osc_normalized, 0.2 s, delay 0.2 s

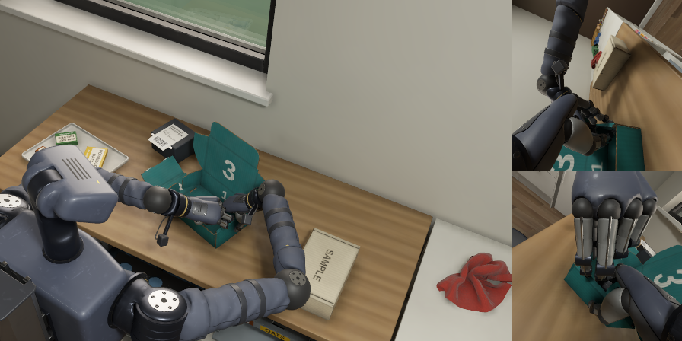R 566 -93 819, 0 -1 -100, -5 100 -1, 9, tips 15 35 123, 23 59 124, 6 58 124, -10 42 59, -21 40 54. L 509 -75 880, 56 -2 -83, -33 91 -24, 25, tips 15 -27 125, 23 -66 126, 6 -67 125, -10 -40 66, -22 -39 59. Base. Camera -410 -649 2160, 64 33 -70, 52 -85 8

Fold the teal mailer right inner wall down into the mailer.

[-0.002, -0.006, -0.006, 0.000, 0.000, 0.000, 1.00, 0.000, 0.000, 0.000, -0.003, -0.006, 0.002, 0.000, 0.000, 0.000, 0.000, 0.000, 0.000, -0.001, 0.002, -0.007, -0.003, 0.000, -0.003, 0.000, 0.000, 0.000, 0.48, 0.000, 0.000, 0.000, 0.000, 0.000, 0.000, 0.000, 0.000, 0.000, 0.000, 0.000, 0.000, 0.000, 0.000, 0.000, 0.000, 0.000, 0.000]
